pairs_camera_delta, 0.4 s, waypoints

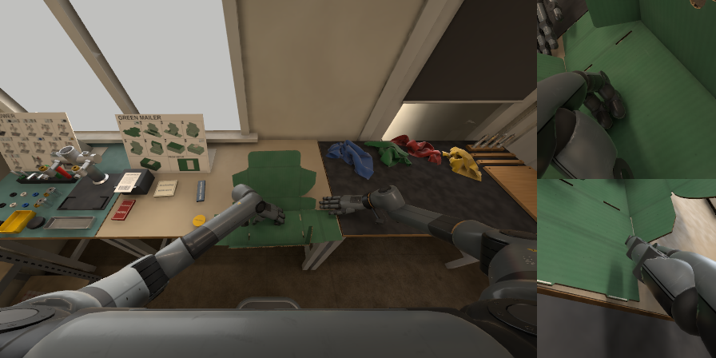R 336 162 822, -1 61 79, -91 -33 24, 27, tips 58 103 73, 33 143 97, 6 150 105, -22 141 101. L -5 193 792, -11 61 78, -99 -3 -13, 79, tips 18 13 122, 27 -81 104, 6 -84 109, -16 -79 105. Base. Head 0 52. Camera 1549, 0 -62 -79

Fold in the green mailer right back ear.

R: position x=-40 y=-12 z=+19 rotation rx=+0.0 ry=+0.9 rz=+1.2 grip=-1 thumb thumb_x=+0 thumb_y=+0 thumb_z=+0 index index_x=+0 index_y=-1 index_z=+1 middle middle_x=+0 middle_y=+1 middle_z=-2 ring ring_x=+0 ring_y=+3 ring_z=-4 | L: position x=-3 y=+8 z=+7 rotation rx=-0.7 ry=+0.3 rz=+0.0 grip=-15 thumb thumb_x=+0 thumb_y=-6 thumb_z=+2 index index_x=+0 index_y=+0 index_z=+1 middle middle_x=+0 middle_y=-1 middle_z=+2 ring ring_x=+0 ring_y=-1 ring_z=+0 | base forward=+0 left=+0 turn_left=+0.0 | head pan=-0.1 tilt=+0.0
